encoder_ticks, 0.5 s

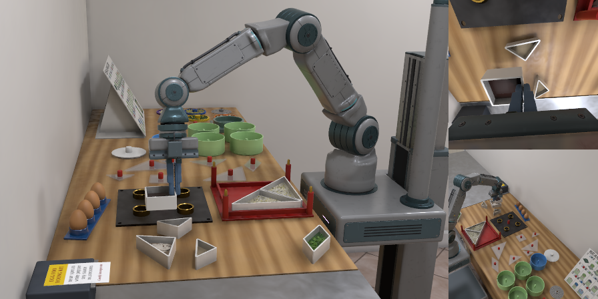R joints -28 34 -12 86 25 59 95, 590 253 132, -1 26 -97, -100 -3 0, 3. Torso joints 458. Base. Camera 672 1470 609, -15 -94 -30, -99 15 2
1725,2434,1910,3021,2330,2719,3124,3,458,0,0,2048

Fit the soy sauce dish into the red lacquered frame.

1822,2275,1936,3278,2294,2696,2818,0,458,0,0,2048
